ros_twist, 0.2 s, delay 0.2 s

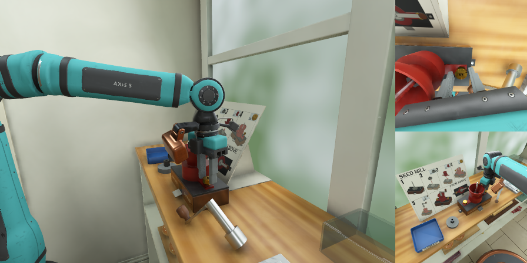R 547 -132 87, 0 0 -100, 26 -96 0, 35. Camera 328 -615 334, 36 91 -22, 93 -38 -3

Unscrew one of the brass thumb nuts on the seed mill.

twist: {linear: {x: 0.000, y: -0.003, z: 0.000}, angular: {x: 0.00, y: 0.00, z: 0.00}}
gripper: {position: 0.035}
